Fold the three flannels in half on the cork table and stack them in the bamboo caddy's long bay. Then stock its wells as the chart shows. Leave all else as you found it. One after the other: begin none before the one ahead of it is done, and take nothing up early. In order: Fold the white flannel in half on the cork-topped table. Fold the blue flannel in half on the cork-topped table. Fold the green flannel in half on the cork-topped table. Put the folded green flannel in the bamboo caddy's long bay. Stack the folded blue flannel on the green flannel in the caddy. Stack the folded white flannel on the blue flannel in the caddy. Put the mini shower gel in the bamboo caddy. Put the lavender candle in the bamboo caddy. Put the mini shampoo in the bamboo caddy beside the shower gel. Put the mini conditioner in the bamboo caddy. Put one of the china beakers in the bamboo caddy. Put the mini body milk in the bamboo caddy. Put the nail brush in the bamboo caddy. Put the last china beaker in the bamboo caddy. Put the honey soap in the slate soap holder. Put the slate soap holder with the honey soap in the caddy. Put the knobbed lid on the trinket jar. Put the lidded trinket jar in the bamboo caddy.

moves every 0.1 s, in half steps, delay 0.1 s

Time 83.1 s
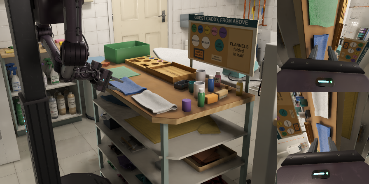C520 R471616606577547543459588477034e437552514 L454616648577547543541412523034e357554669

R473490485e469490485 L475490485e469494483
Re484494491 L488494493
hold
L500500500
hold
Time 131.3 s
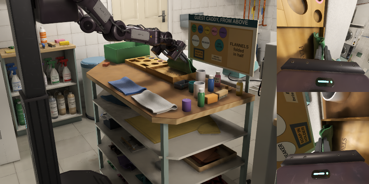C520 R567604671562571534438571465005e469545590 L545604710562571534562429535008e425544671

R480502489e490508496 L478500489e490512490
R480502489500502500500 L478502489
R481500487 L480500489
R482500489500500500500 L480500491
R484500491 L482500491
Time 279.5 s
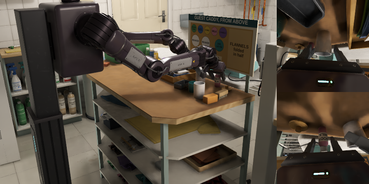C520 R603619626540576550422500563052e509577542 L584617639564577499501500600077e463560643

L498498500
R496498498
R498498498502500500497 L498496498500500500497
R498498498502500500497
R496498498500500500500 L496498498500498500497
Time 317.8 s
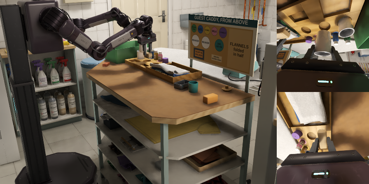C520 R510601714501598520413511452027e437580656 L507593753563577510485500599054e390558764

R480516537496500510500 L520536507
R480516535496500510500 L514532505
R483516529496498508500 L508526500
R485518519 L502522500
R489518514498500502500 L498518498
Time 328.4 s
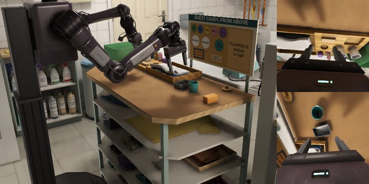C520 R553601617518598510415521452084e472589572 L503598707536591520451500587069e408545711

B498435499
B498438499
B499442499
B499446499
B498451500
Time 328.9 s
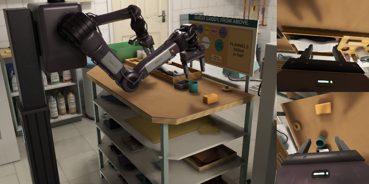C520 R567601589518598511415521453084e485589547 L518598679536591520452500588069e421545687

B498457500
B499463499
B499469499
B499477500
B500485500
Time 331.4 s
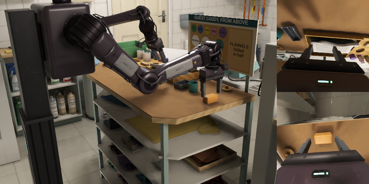C520 R580621570501600500413501450084e503584525 L529598658536591519452500588069e434545663

R498510498
R498506498
hold
R498500498
hold
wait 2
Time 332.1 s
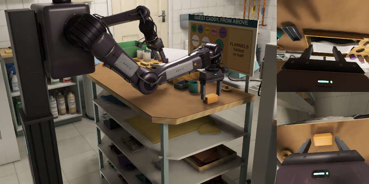C520 R580623570500600500413500450084e503584525 L529598658536591519452500588069e434545663

hold
hold
R498498500
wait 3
R496500500500500500497
R494500502
hold
R496498498
hold
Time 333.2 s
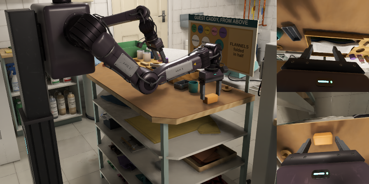C520 R580623571500600500413500450084e503584525 L529598658536591519452500588069e434545663

hold
R498498498500500500497
hold
R498498498500500500497
hold
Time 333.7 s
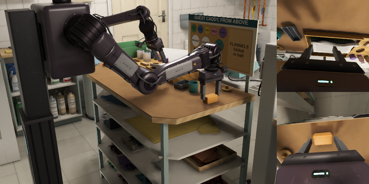C520 R580623571500600500413500450078e503584525 L529598658536591519452500588069e434545663

R498498498500500500497
hold
R498498498500500500497
hold
R498498498502500498497
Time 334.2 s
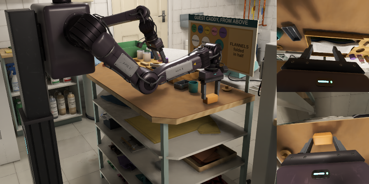C520 R580623571500600500413500450069e503584525 L529598658536591519452500588069e434545663

hold
R498498498500500500497
hold
R498498498500500500497
hold
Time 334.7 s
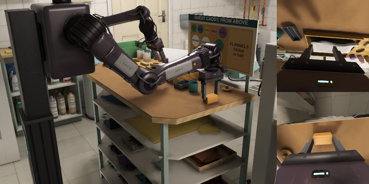C520 R580623571500600500413500450066e503585525 L529598658536591519452500588069e434545663

hold
R498500498500500500497
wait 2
Re512484509
hold
Re516482509
hold
R498496498e514484505
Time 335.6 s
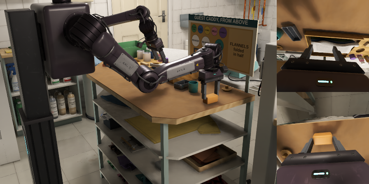C520 R580623571500600500413500450066e504582527 L529598658536591520452500588069e434545663

R498494498
R498488500502498498500
R496480500502498496500
R492474504502500494500
R489468512504500494500
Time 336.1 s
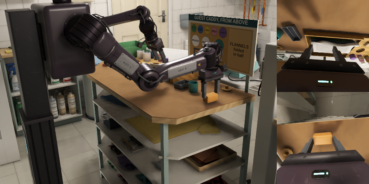C520 R579620571502600501414503449066e503582528 L529598658536591519452500588069e434545663

R487468521504498494500
R485466529504496492500
R478466539504494492500
R476464547502494492500
R474466551502494492500
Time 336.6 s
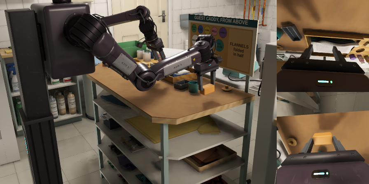C520 R575611579509599505416510447066e500582533 L529598658536591519452500588069e434545663

R474470551504494494500
R474478551504494496500
R474484551502494496500
R474490551500494498500
R474494551500496500500
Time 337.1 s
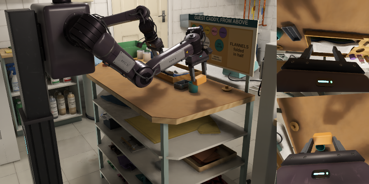C520 R569605594513599508420515442066e498580538 L529598658536591519452500588069e434545663

R472498551500496500500
R472498553500494500500
R474496553500494500500
R472498551500494500500
R474500549498494502500
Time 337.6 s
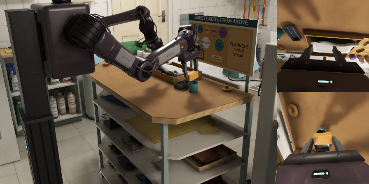C520 R562605608513599508422515439066e498576542 L529598658536591519452500588069e434545663

R476500545498496502500
R480502537498496504500
R485508531498498506500
R489510526498498508500
R491512520496498510500
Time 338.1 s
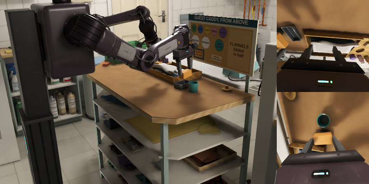C520 R557607622509600505424510436066e501565548 L529598658536591519452500588069e434545663

R491514516496500510500
R491512512496500508500
R494512508498500506500
R496510502498500504500
R496510498e506458510
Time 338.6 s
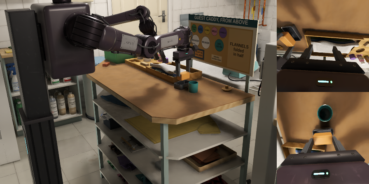C520 R556612627500600501424501435066e503552553 L529598658536591519452500588069e434545663

R496508496e504472504
R494506492
hold
R494498492
hold
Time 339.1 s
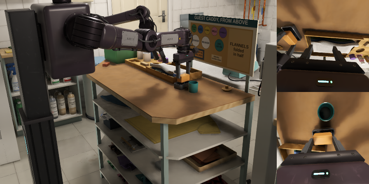C520 R556614627500600500424500435066e504549553 L529598658536591519452500588069e434545663

hold
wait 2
R494498492 L498500498
R494510492e500504502 L498510498e504512498
R494524492e500520502 L498524496e506528498
R494532492e502532500 L498534496e506538498
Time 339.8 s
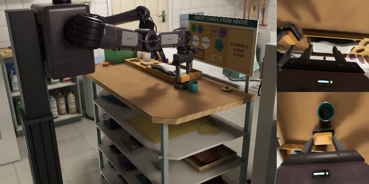C520 R556615627500600500424500435066e504550553 L529599658536591519452500588069e434546663

R496528492e502528500 L500530498e506534498
R496516492e500514502 L500516498e504520498
L498502496
hold
hold
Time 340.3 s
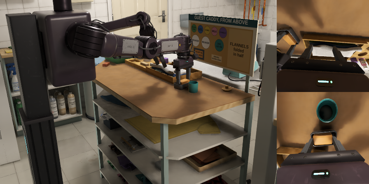C520 R556621627500600500424500435066e504557553 L529606658536591519452500588069e434552663

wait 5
R494498492500500500507
hold
hold
hold
hold
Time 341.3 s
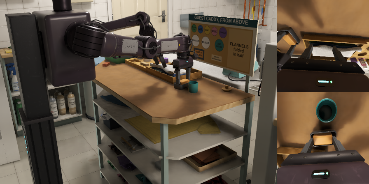C520 R556621627500600500424500435069e504557553 L529606658536591519452500588069e434552663

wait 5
R494496492
R494494492
R494488492
R494478492
R496470490502502500500
R498466490502504500500
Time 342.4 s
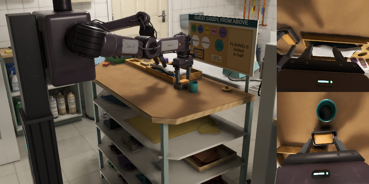C520 R556619627500600500424500435073e504557553 L529606658536591519452500588069e434552663

R503466486504508498500
R511470484508516496500
R517478481510522496497
R521484479510526494500
R523488479512528493500
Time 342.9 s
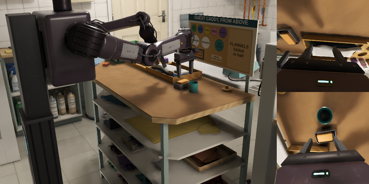C520 R559611624504600507416507447073e504567549 L529606658536591519452500588069e434552663

R525488479512530493500
R527488477512530495500
R527488479514530495497
R527488479514528493500
R527488479512528493497
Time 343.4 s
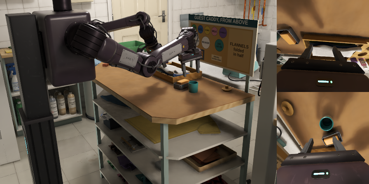C520 R567608619513598517405517474067e502576544 L529606658536591519452500588069e434552663

R527488479512530493500
R527488479512530493500
R527488477514530495496 L500498496
R527490479514528495500 L504498492500498502500
R531494479514528497500 L509500484498496504500e527490489
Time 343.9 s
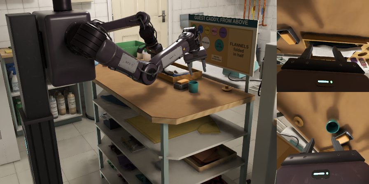C520 R575605614525594523403524504060e503582539 L529606658536591519452500587069e435552662

R533498481514528499500 L517502475496496506500e537478486
R533502483514526501497 L526502465496494506500e545472480
R533506485514524501500 L532502459496492508500e555470470
R535506488516526501497 L532502457494492510500e562466463
R535506486516526503500 L532502455494492510500e562468457
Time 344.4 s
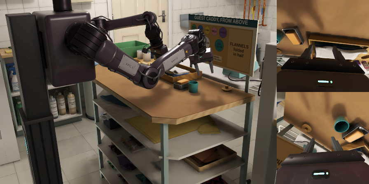C520 R583606611531591528407523529057e504583536 L535607652530594518447501585069e444547658

R535506486516526503497 L532502455494490510500e562472451
R535508488516526503500 L532504455494490510500e565474443
R535508488516526503497 L534502457494492510500e561478437
R535504488516524501500 L534500457492492510500e559480429
R533506485516524501497 L530504457494492510500e557486422
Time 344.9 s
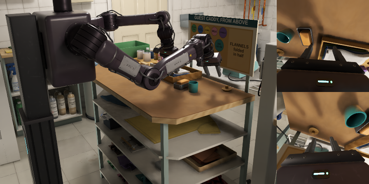C520 R594608608536587532417514554048e505583534 L544608640519597514440500580069e460539645

R535506486516526503500 L528506461496492508500e554492416
R535504488516526503497 L524510465496494506500e548498414
R529510489514522503500 L519516473496496504500e537506424
R524512493512518501500 L515520481498498502500e529504429
R518516499508512500500 L509524486
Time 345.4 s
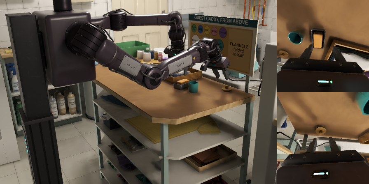C520 R604611604542583536432503573042e507582533 L553611630511599509435500576069e472536625

R512520501504506500500 L507524488
R508524504 L504528492e517524443
R506526506 L502524494e514522445
R504524506 L498518494
R502520504 L494516496
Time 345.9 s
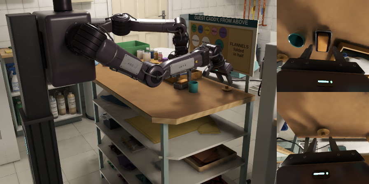C520 R608618605544582537436500577042e508580534 L557618628510599509435500576069e476540612

R502518504 L492516500
R502514504 L492514500
R500512502 L490512500
R498508502 L490510500e498504506
R498504500 L490506500e498500510
